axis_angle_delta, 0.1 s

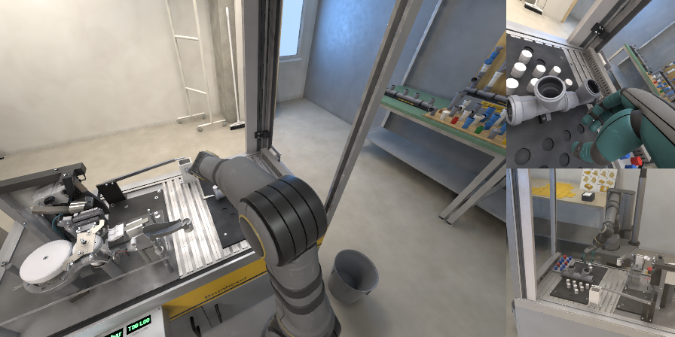R 492 -27 101, 1 0 -100, 50 -87 1, 25, tips 12 20 104, 18 58 105, 3 59 105. Base. Camera 16 123 619, 69 -33 -65, -43 -90 0

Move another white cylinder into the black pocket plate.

position: -4.7 0.0 -3.3; rotation: 0.07 0.96 -0.28 0.5; gripper: 2.6; thumb: 0.0 0.0 0.0; index: 0.0 0.0 0.0; middle: 0.0 -0.1 0.0
